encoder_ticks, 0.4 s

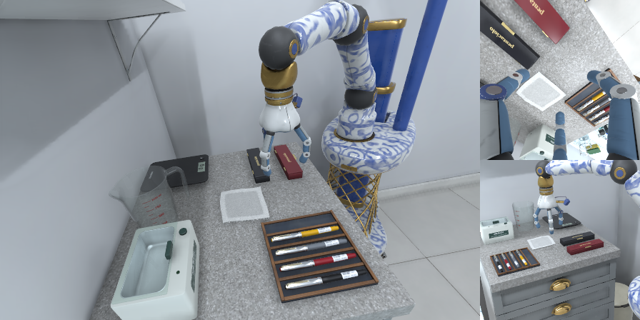R joints 4 35 -2 63 0 84 -66, 600 -56 127, -2 -2 -100, 50 86 -3, 101, tips 0 -62 148, 49 28 149, -49 29 149. Torso joints 437. Camera 1015 185 438, -62 -56 -54, -61 78 -12
2096,2441,2027,2761,2045,2999,1302,101,0,-62,148,49,28,149,-49,29,149,437

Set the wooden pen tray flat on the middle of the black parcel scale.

2027,2541,2011,2687,2059,2977,1499,124,0,-71,147,61,36,147,-61,36,147,437
